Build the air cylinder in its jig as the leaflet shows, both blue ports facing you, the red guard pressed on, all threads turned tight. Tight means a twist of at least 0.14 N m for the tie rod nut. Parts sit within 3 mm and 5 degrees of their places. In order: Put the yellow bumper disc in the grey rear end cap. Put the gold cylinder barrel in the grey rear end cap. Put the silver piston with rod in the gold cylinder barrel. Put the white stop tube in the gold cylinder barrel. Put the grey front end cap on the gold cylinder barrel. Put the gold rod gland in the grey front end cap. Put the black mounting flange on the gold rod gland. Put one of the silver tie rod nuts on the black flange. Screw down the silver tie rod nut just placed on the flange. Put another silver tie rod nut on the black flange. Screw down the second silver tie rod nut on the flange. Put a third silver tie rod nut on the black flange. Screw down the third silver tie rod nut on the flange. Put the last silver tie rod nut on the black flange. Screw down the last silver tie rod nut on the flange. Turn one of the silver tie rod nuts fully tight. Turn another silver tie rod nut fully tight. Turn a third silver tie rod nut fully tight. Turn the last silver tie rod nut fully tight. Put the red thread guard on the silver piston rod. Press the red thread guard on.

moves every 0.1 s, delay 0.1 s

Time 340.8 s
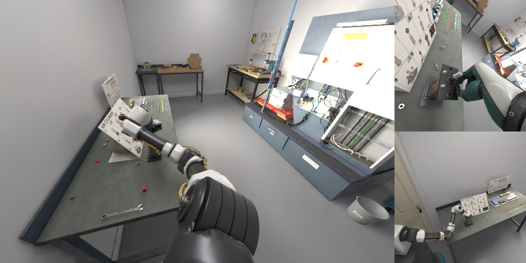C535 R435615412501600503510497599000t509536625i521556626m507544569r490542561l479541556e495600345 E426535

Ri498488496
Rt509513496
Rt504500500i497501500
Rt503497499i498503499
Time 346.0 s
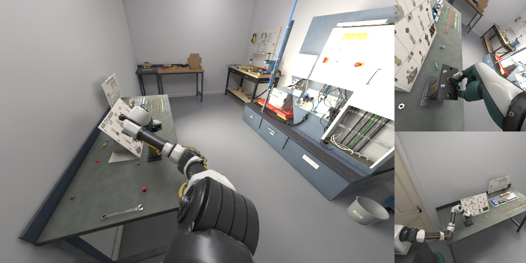C535 R435615412501600503510497599000t505538625i526553626m507544569r490542561l479541556e495600345 E426535

Rt511507498i496492497
hold
Ri496492496
Rt510509497i496491496
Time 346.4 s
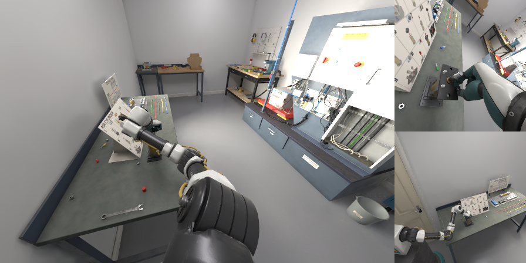C535 R435615412501600503510497599000t507538624i523554626m507544569r490542561l479541556e495600345 E426535

Rt510510497
Rt511511496i497490496
Ri498489496
Rt510513496
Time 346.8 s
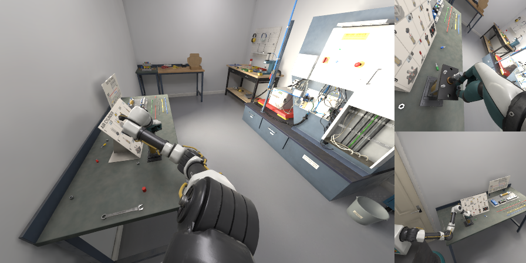C535 R435615412501600503510497599000t510535624i518556626m507544569r490542561l479541556e495600345 E426535

hold
Rt505498500i498503500
Rt505495500i498505500
Rt503495500i499505500
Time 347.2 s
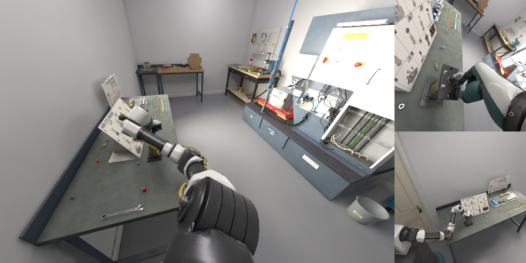C535 R435615412501600503510497599001t512534625i517557626m507544569r490542561l479541556e495600345 E426535

Rt496498500i504502500
Rt491502500i509499500
Rt489505500i511495500
Rt493507499i508494499
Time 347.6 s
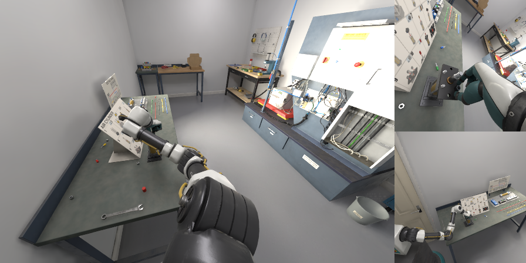C535 R435615412501600503510497599006t509531625i522561626m507544569r490542561l479541556e495600345 E426535

Rt499508499i501492498
Rt507511499i496489497
Rt510512498i494487496
Rt511508499i495491497
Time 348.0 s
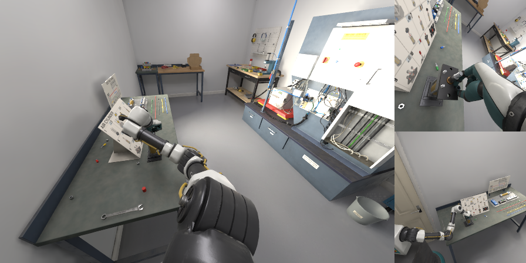C535 R435615412501600503510497599000t505538624i526554625m507544569r490542561l479541556e495600345 E426535

Ri496492497
hold
Rt512509497i497491496
hold
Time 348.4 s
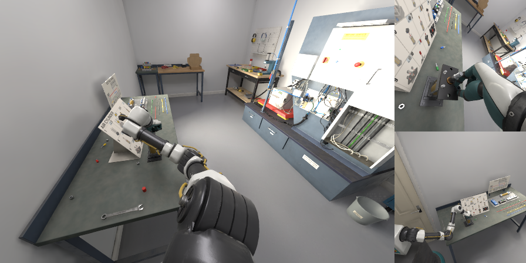C535 R435615412501600503510497599000t506537625i523555626m507544569r490542561l479541556e495600345 E426535

Rt512510497i497489496
Rt511510497i497489496
Rt511511497
hold
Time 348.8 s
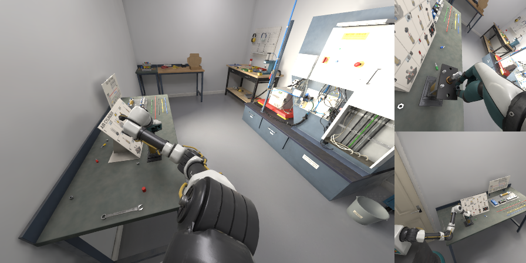C535 R435615412501600503510497599000t508537624i520556626m507544569r490542561l479541556e494600345 E426535

Rt506497501i499502500
Rt505494501i499505500
Rt505494500
Rt499497499i503502499
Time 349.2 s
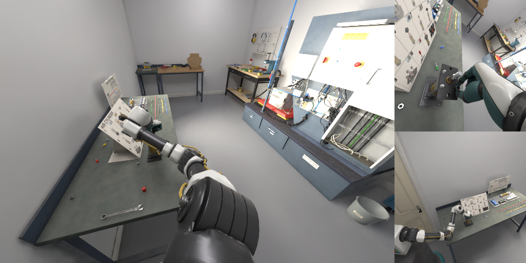C535 R435615412501600503510497599004t512532625i517560626m507544569r490542561l479541556e494600345 E426535

Rt494500500i507500500
Rt491504500i509497500
Rt492506500i508495500
Rt497507499i502493499
